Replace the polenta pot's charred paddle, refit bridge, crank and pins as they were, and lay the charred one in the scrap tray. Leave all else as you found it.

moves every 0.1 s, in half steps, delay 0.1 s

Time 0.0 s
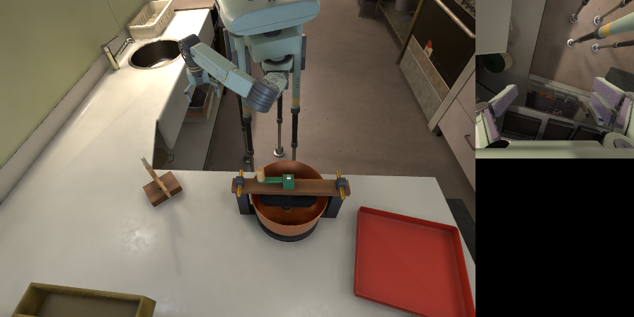C550 R439668481500600500598500521120e503627422

hold
B505501500
B518503500
B534506500
B544508500
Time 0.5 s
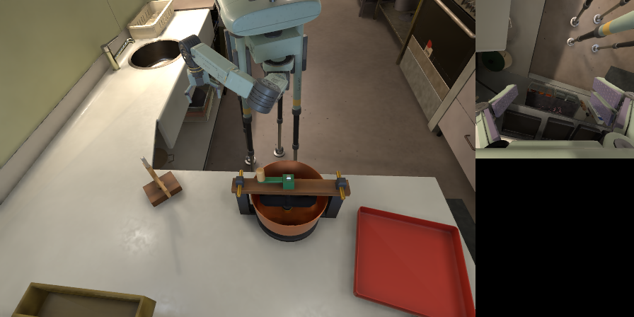C550 R441667476500600500598500521120e506627416

B545508500
B534506500
B517503500
hold
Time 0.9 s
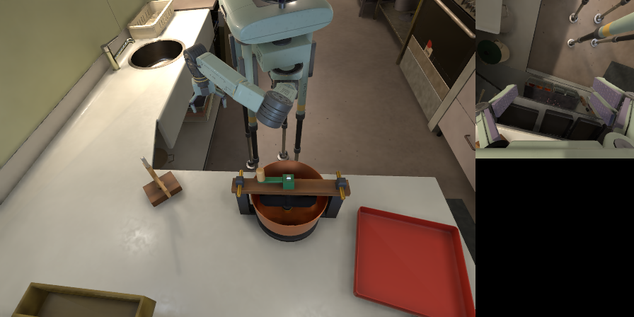C550 R447668461500600501598500521120e512627402

hold
hold
hold
hold
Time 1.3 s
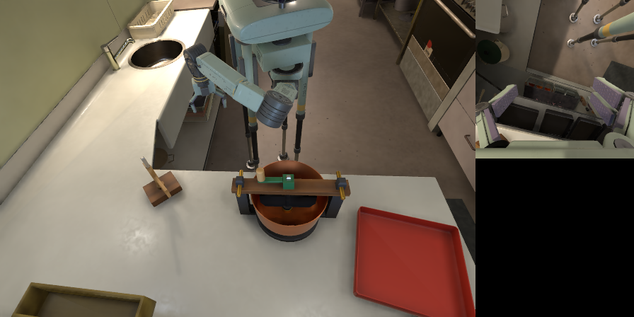C550 R447668462500600500598500521120e511627403

hold
R504490489500502500460
R511478476500502500460
R518460459500504500460
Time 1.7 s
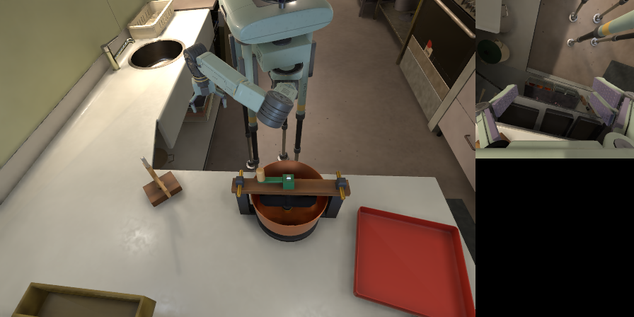C550 R448665460500600500598500520115e513627402

R524448442500506500460
R530442431500508500460
R535440422500508500460
R536446418500508498460e565484502
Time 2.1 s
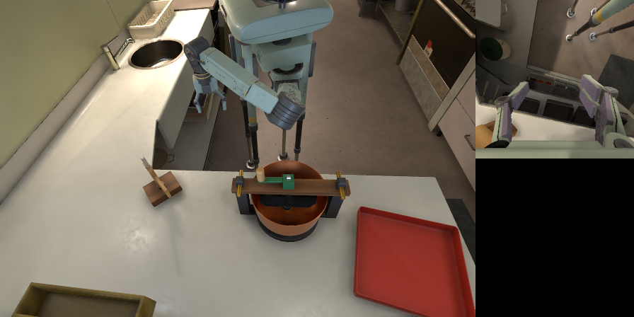C550 R454654446499600501599501515081e523628400

R538454413498508498460e572478507
R539462411498508498468e574478511
R540470405498510500500e568488508
R540478405500508500500e569486512
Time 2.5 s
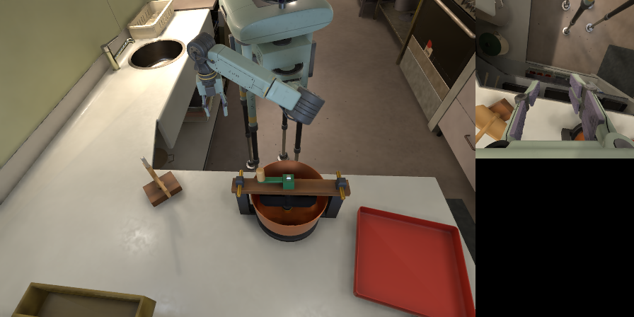C550 R462645427500600501600500509044e539624402

R542484405500508500500e558496509
R542488405498508498500e550498511
R540490403498508498500e546496513
R542490401498508498500e543488516
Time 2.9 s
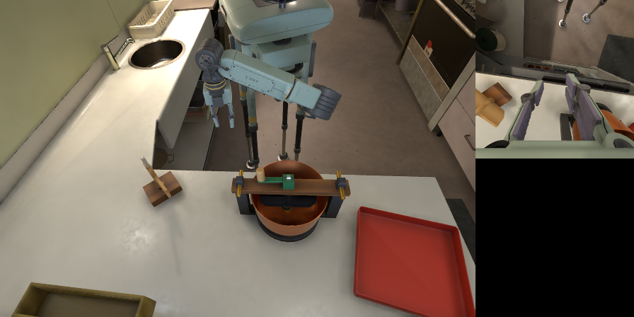C550 R471642407500600501600500503040e550624404

R542490403498508500500e537486517
R542490403498508500500e529486516
R540490405498508500500e520486515
R539490407498508500500e512486512
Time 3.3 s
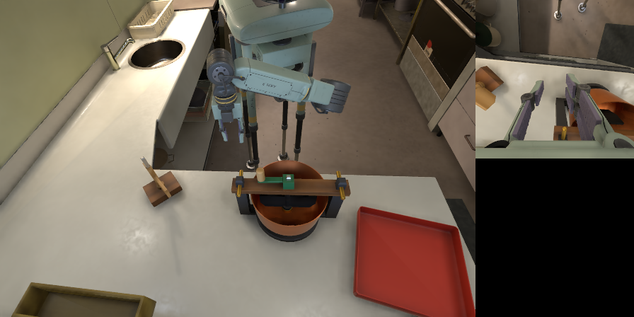C550 R481640384500600501600500496040e557621407

R536490416498508500500e505486509
R528492433e501488506
R518496457498504498500e499492504
R507500481
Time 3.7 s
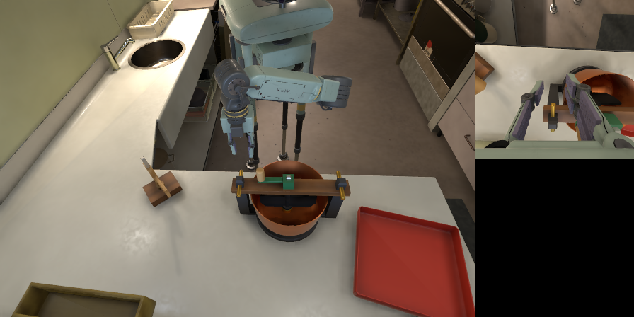C550 R486638372500600501600500493040e557619408

R501500494
hold
hold
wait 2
R496504484500500500488
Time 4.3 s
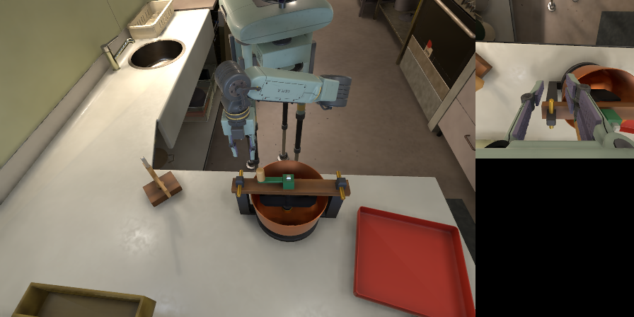C550 R486638371500600500600500492040e557619408

R491510467
R488516449
R485520442500502502500
R489524451
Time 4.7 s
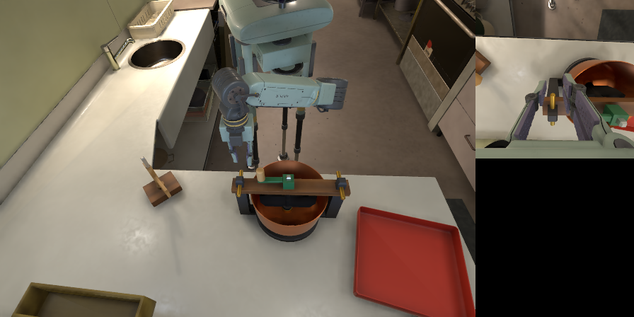C550 R484640364500600500600500492028e551621406

R493526467
R498516484
hold
hold
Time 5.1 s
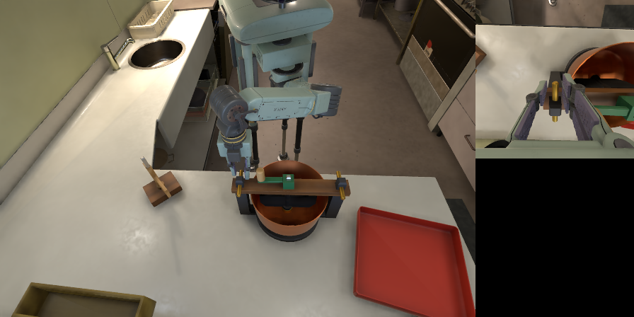C550 R483644358499600500600501491028e550623404

R500500500500500500479
hold
hold
hold
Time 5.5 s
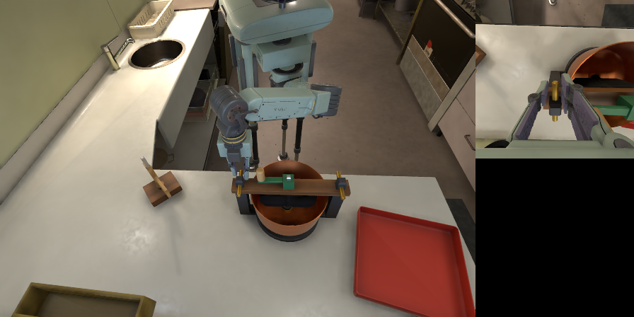C550 R483644358500600500600500491012e550623404

hold
hold
R500500502
R502500516
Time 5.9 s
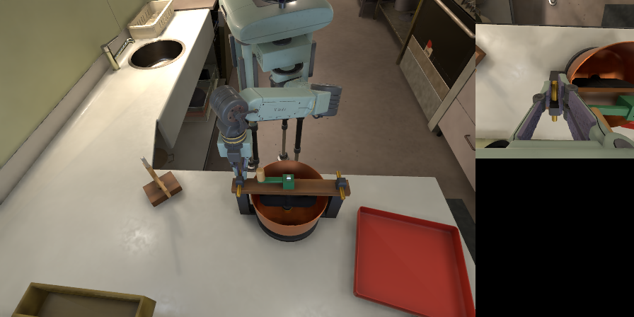C550 R483644358500600500600500491011e550623404

R502500530
R505498546
R504498552
R504498556
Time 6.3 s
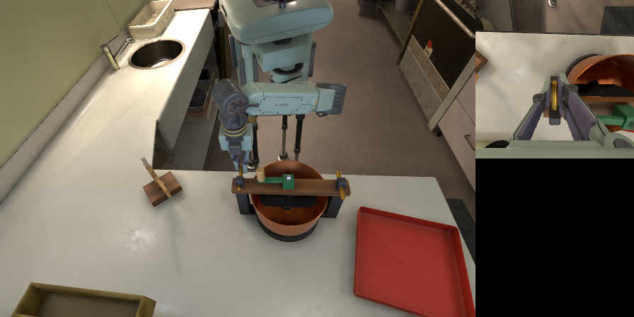C550 R484644366499600500600501491011e555622406

R504500556
R503498550
R504498538
R503498522
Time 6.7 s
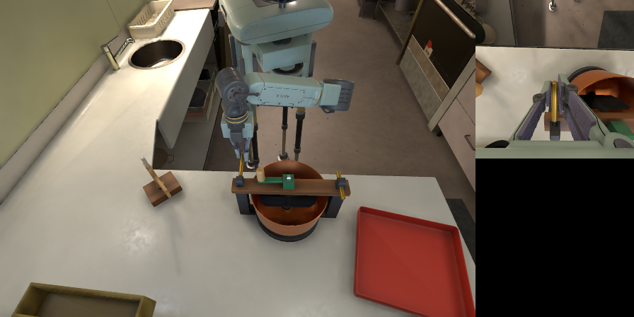C550 R485644376499600500600501491011e560622408

hold
R500500500
hold
hold
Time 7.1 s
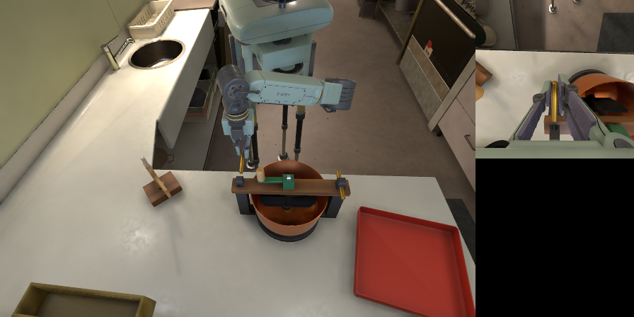C550 R485644377500600500600501491011e560622408

hold
R510492513500498500500
R522480527500496500500
R537464545498492500500
R551454559500490500500
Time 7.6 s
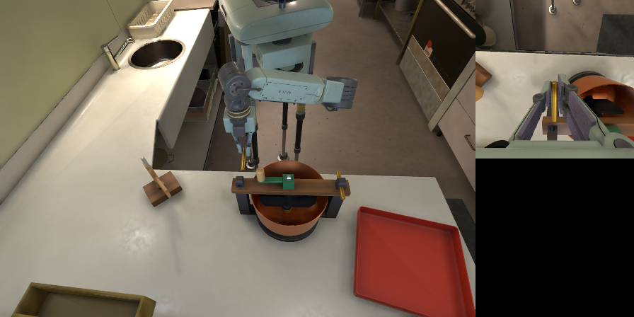C550 R488642381499600500600501493011e565620411

R565452567500488500500e558470552
R575458566502486498500e564468563
R583472552502484498500e571478566
R588492533502484500500e572494562
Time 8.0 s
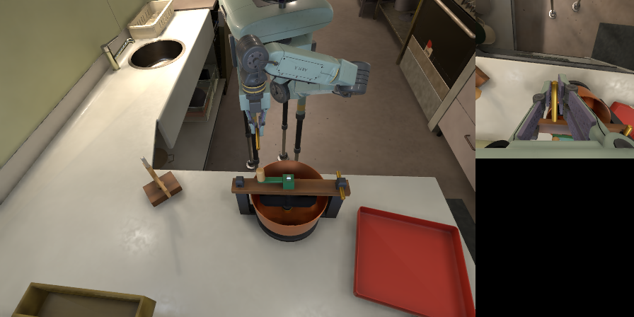C550 R502632394500600499600500503011e578614423

R594520508502484500500e573518552
R595540488502484500500e571538540
R591554470502486500500e563548529
R587562461500486498500e556536538
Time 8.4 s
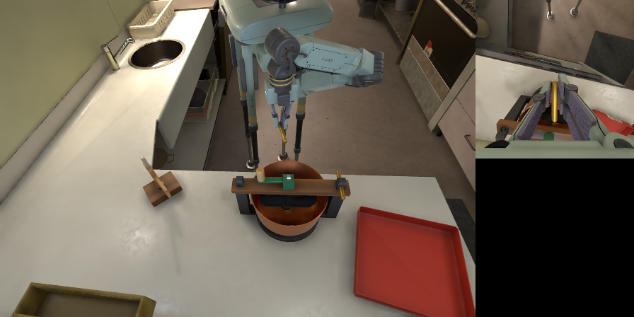C550 R523639394499600500599501515011e593621432

R585566457500488498500e550524547
R583564457500488498500e545528542
R583564457500486500500e541536532
R583566457498486500500e534520539
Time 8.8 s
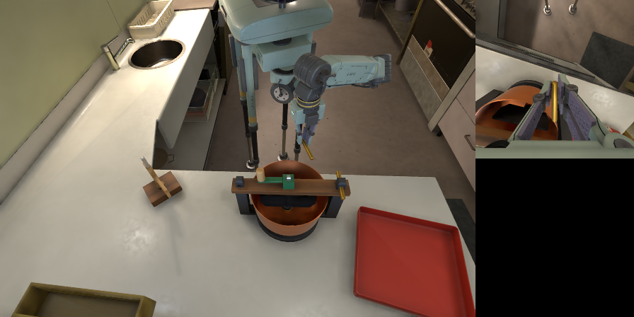C550 R541653385500600501597500524011e602628440

R585566459498488498500e530518540
R583562459498488498500e524524527
R583564457500488500500
R581564458500488500500
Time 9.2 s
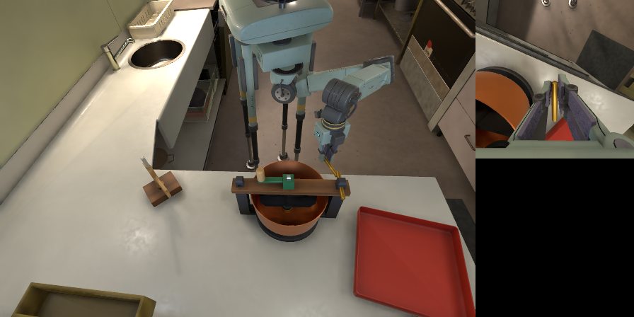C550 R558667376499600501594500533011e608633446

R573566463498488498500e514520514
R560562469498490498500e509502519
R539556480498494498500e508506513
R519550489
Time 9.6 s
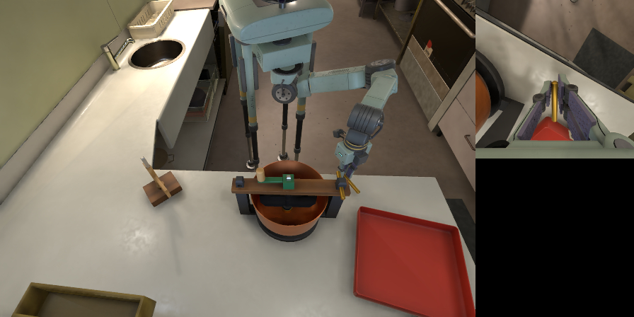C550 R571680370500600500592500539011e611637449

R506538497
R500526500
hold
R498504500
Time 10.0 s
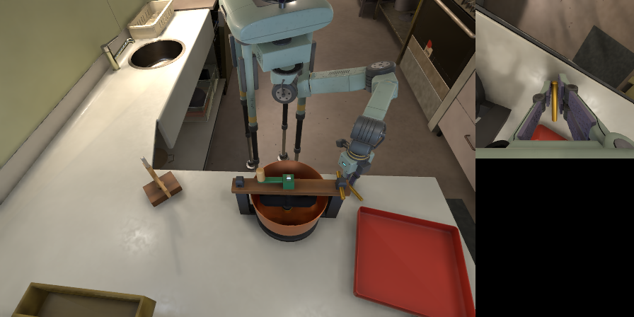C550 R572686370500600500592500540011e612640449

hold
hold
R500500500500500500517
hold
hold
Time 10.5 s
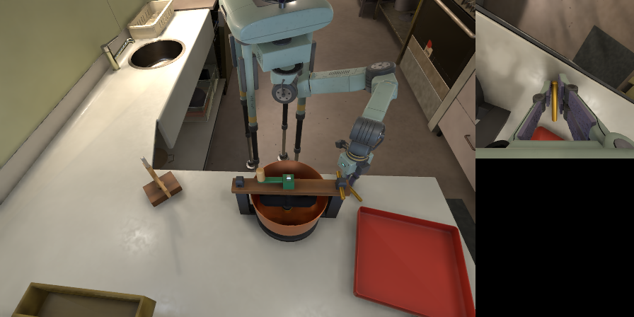C550 R572686370500600500592500540015e612640449

hold
hold
hold
R500492500
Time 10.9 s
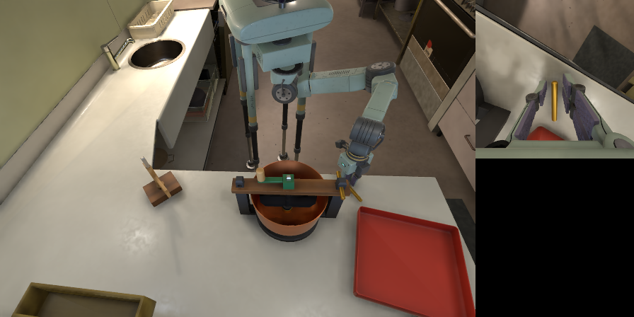C550 R572686370500600500592500540028e612640449

R500478500
R500458498500502500500
R497440496500506500500
R493422495500512500500
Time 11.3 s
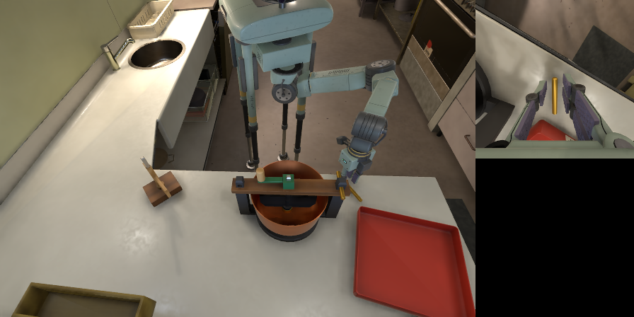C550 R571676369500600500593500537028e611636448

R487412492500522500500
R482404487500528500500
R475404482500530500500
R468412474500530500500
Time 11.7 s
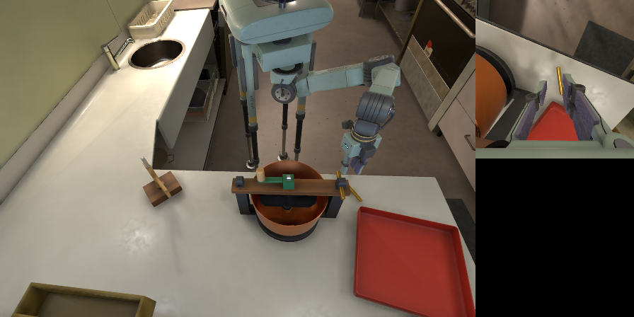C550 R568659367500600500598500521028e605628443

R458416466500532500500
R452430461502530498500
R447444457500526498500
R449458459500522500500
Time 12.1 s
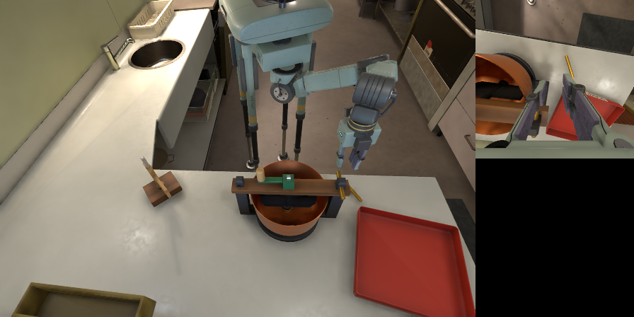C550 R557642358500600500600500497028e594622432

R463474469500516500500
R479488483500510500500
R491496493
hold
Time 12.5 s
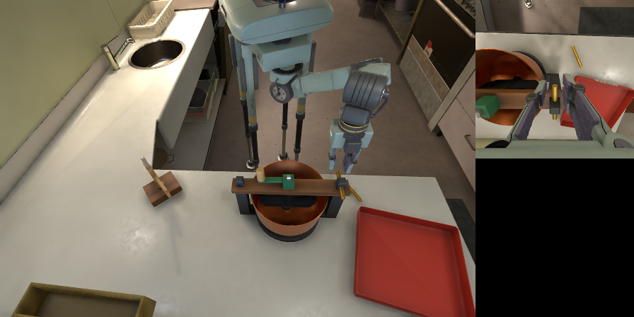C550 R553640355500600500600500491028e588620427

hold
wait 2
R501508492
R502518486
R500522484
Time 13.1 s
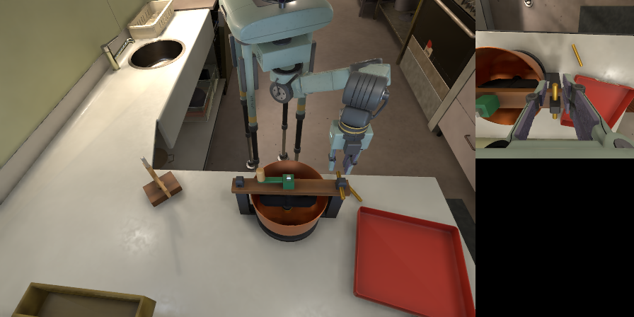C550 R553641353500600500600500491028e587621426

R500520486
R499512490498500498500
hold
hold
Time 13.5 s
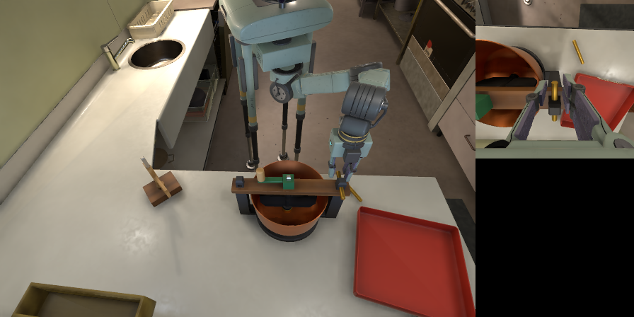C550 R553644351500600500600499491028e587622425

R500500502500500500478
R500500500
hold
hold
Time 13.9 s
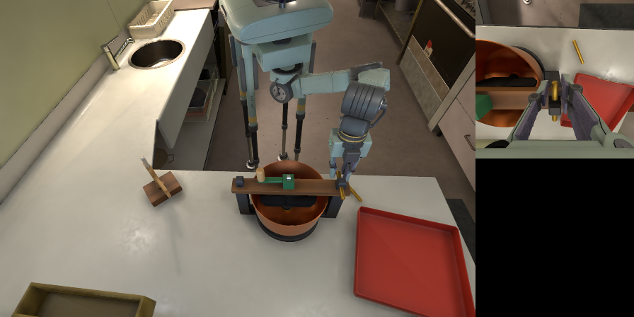C550 R553644351500600500600500491015e587622425

hold
hold
R501500504
R502500516
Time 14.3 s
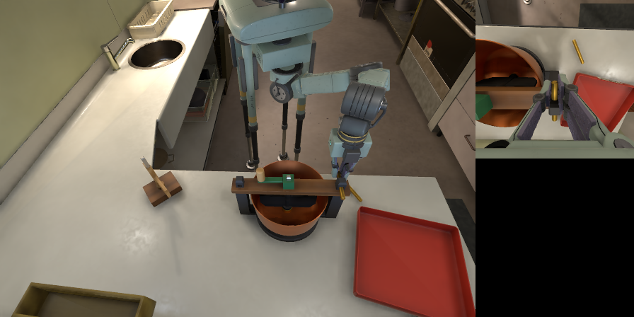C550 R553644352501600499600499491011e587622425

R502500530
R505500544
R506498552e530494540
R507498558
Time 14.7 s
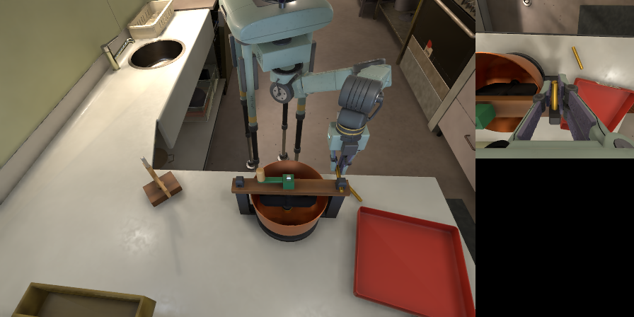C550 R554644359501600499600499491011e593622431

R506498556
R503498548
R504500538
R501500522
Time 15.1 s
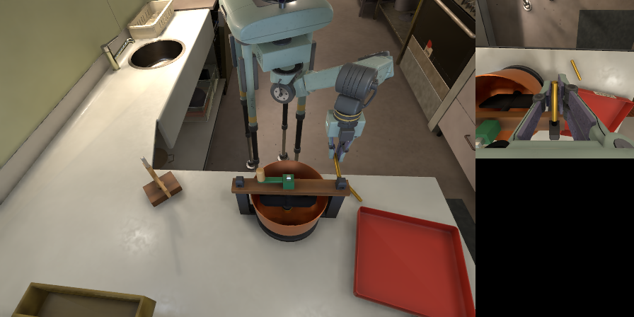C550 R555644370501600499600499491011e598622439

R501500508
hold
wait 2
R510508499500494500500
R520520497500486500500
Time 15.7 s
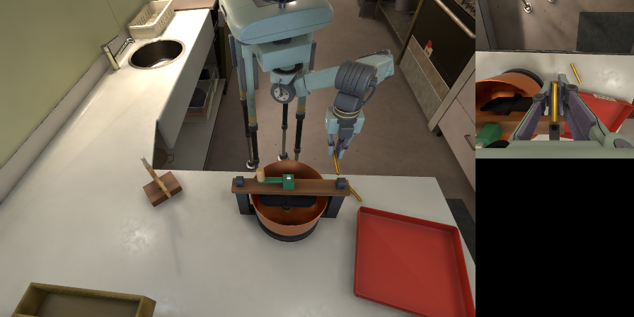C550 R555644371500600500600499491011e599622439

R536536495500476502500
R549548491500468500500
R557558491500462500500
R559560491498460500500
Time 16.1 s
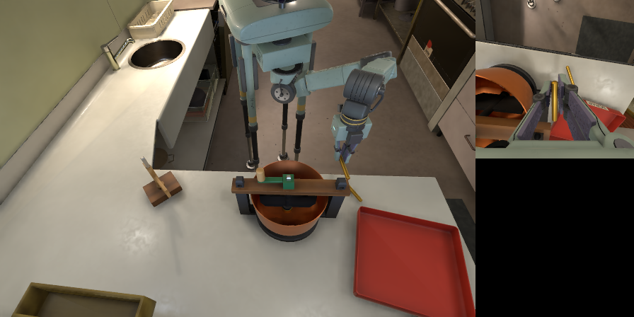C550 R565654369500600500599500514011e604626443

R559558491498460500500
R561560491500460500500e520518523
R559560491500462500500
R560562493500460500500
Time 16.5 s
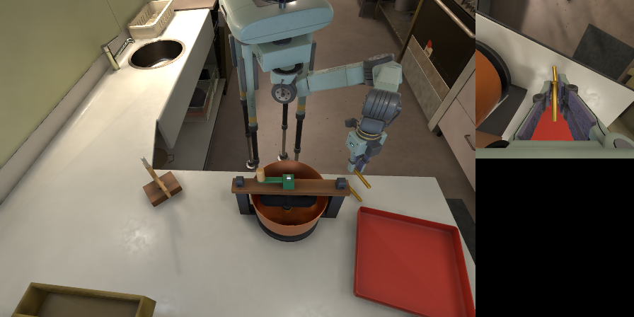C550 R577667367500600500591500542011e608631448

R553560492498464500500
R545560493498470500500
R532558495500478498500
R514552498
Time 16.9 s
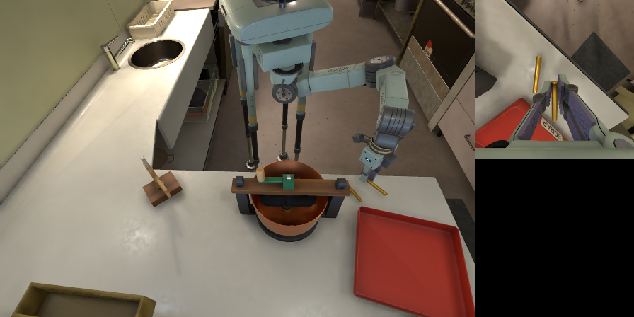C550 R586679366499600500580501560011e612637451

R504540499500496498500
R502526500
R500512500
hold
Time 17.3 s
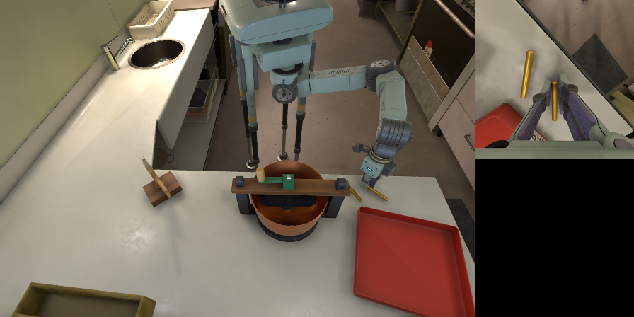C550 R587686366500600500578500562011e613640451

hold
hold
R500498500500500500517
hold
hold
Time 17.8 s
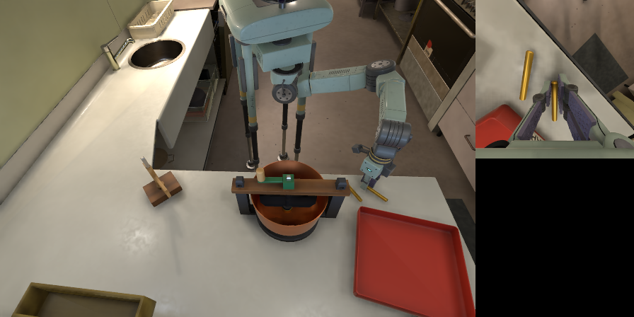C550 R587686366500600500578500562013e613639451

hold
hold
hold
R500492500
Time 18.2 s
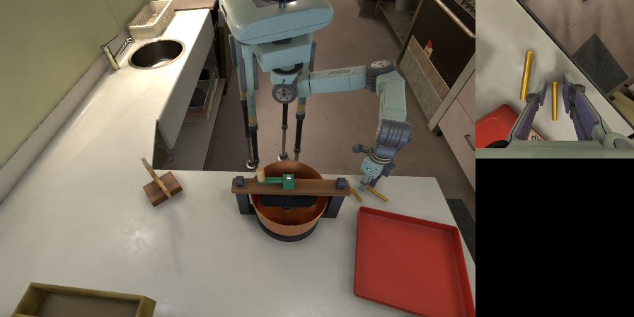C550 R587686366500600500578500562028e613639451

R500478500
R498464500500500502520
R492456501500498502500
R474452502500492502500
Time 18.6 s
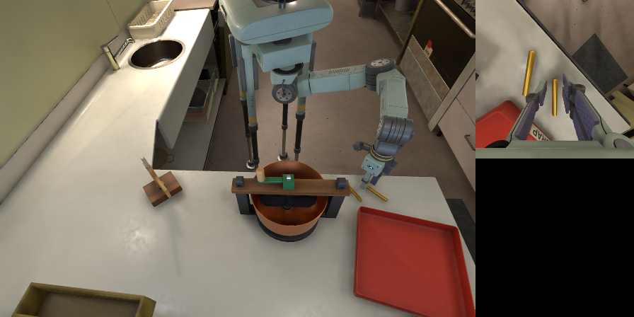C550 R587681366500600500578500562032e612637451

R452446501503484504500
R436444504503478504500
R426438505503474506500
R422434504503474506500
